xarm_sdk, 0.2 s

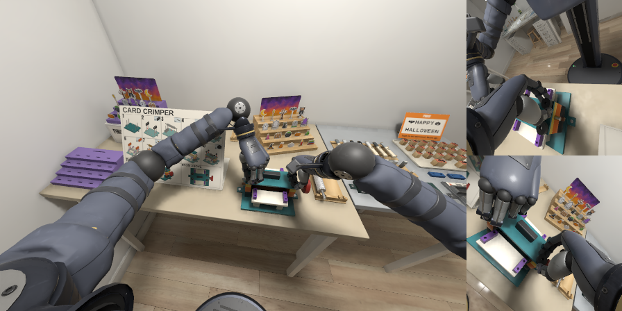R 493 -97 115, -1 0 -100, 94 34 0, 18, tips 15 29 124, 23 62 125, 6 63 124, -10 40 64, -21 39 58. L 476 52 115, 0 0 -100, 71 70 0, 17, tips 15 -31 123, 23 -63 124, 6 -63 124, -10 -40 64, -21 -39 57. Base. Camera 132 21 522, 72 18 -67, 25 -97 0
right.set_servo_cartesian([492.7, -96.7, 115.4, -179.8, -0.3, 109.9])
right.set_gripper_position(158)
right.move_thumb(14.5, 29.4, 123.6)
right.move_index(23.3, 62.1, 124.8)
right.move_middle(6.3, 62.6, 123.7)
right.move_ring(-9.6, 40.5, 63.6)
right.move_little(-21.0, 39.3, 57.5)
left.set_servo_cartesian([476.5, 52.4, 115.3, 180.0, -0.3, 134.4])
left.set_gripper_position(152)
left.move_thumb(15.4, -30.7, 123.3)
left.move_index(23.4, -63.3, 124.3)
left.move_middle(5.8, -62.6, 124.1)
left.move_ring(-10.0, -40.1, 63.6)
left.move_little(-21.1, -38.9, 57.3)
base.move(0.0, 0.0, 0.0)

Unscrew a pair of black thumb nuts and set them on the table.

right.set_servo_cartesian([492.9, -96.8, 115.5, -179.7, 0.1, 126.4])
right.set_gripper_position(17)
right.move_thumb(17.5, 51.4, 115.6)
right.move_index(22.3, 52.1, 121.8)
right.move_middle(5.9, 54.9, 120.9)
right.move_ring(-9.6, 40.5, 60.6)
right.move_little(-20.1, 38.7, 56.4)
left.set_servo_cartesian([475.7, 52.0, 115.1, 180.0, -0.3, 149.4])
left.set_gripper_position(14)
left.move_thumb(17.4, -52.5, 115.1)
left.move_index(22.3, -53.8, 121.1)
left.move_middle(5.5, -52.8, 120.0)
left.move_ring(-10.0, -40.1, 60.6)
left.move_little(-20.1, -39.9, 54.3)
